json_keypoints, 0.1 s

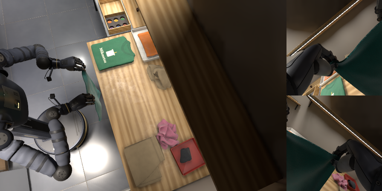R 512 -95 1131, 60 14 -79, 77 18 61, 0, tips 14 45 121, 20 57 125, 4 57 124, -13 52 122, -27 54 110. L 506 114 1121, 60 -12 -79, -78 15 -61, 0, tips 16 -47 121, 22 -57 126, 4 -55 125, -12 -51 122, -28 -52 109. Base. Camera 648 -468 2136, 17 28 -95, 94 -32 7
{"right": {"points": [439.8, -111.6, 1225.4, 504.0, -97.0, 1124.6, 519.3, -93.4, 1136.9], "thumb": [14.2, 45.3, 121.0], "index": [20.4, 56.6, 125.0], "middle": [4.0, 56.9, 124.4], "ring": [-12.7, 52.1, 121.8], "little": [-27.5, 53.7, 109.6]}, "left": {"points": [434.2, 129.0, 1215.6, 498.4, 115.7, 1114.5, 513.9, 112.7, 1126.8], "thumb": [16.2, -47.3, 121.3], "index": [21.7, -57.5, 126.1], "middle": [3.6, -55.3, 124.6], "ring": [-12.4, -50.5, 121.7], "little": [-27.8, -52.2, 109.4]}, "base": [0.0, 0.0, 0.000]}

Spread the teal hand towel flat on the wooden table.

{"right": {"points": [446.8, -111.3, 1192.3, 504.2, -97.5, 1087.3, 520.4, -93.8, 1098.5], "thumb": [20.8, 76.3, 102.0], "index": [19.7, 34.8, 114.9], "middle": [4.7, 46.5, 119.5], "ring": [-12.6, 51.2, 121.7], "little": [-27.5, 53.6, 109.6]}, "left": {"points": [441.6, 127.7, 1185.2, 499.6, 116.1, 1080.3, 515.9, 112.9, 1091.6], "thumb": [21.1, -78.2, 101.1], "index": [19.5, -32.6, 114.7], "middle": [4.7, -45.2, 119.3], "ring": [-12.4, -50.4, 121.7]}}
